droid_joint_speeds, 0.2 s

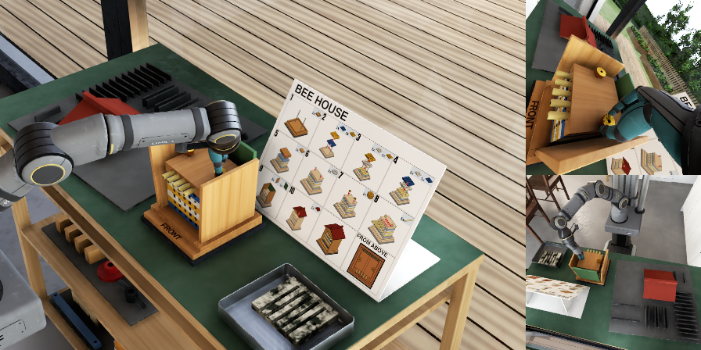R joints 39 44 27 57 18 71 -75, 580 -125 173, 0 0 -100, 64 77 0, 10, tips 12 23 105, 13 54 105, 6 36 57. Torso joints 498. Base. Camera -164 -1167 1131, 51 61 -60, 78 -63 1

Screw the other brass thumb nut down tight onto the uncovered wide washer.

[-0.25, -0.86, -0.47, 1.21, 0.00, -1.40, 1.62, 1.00, 0.000, 0.000, 0.000, 0.000, 0.000, 0.000, 0.000, 0.000, 0.000, 0.000, 0.000, 0.000, 0.00]
